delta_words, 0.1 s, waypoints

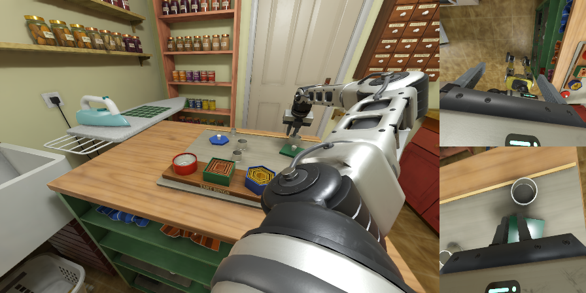R 348 295 652, 11 92 37, 96 1 -29, 19. L -367 -70 -69, 0 100 0, 51 0 86, 110. Base. Head -59 30. Camera 385, 0 49 87, 100 0 0

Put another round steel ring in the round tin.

R right 50 down 9 away 37 tipaway 3 tipright 1 L near 1 B500500500 E505499
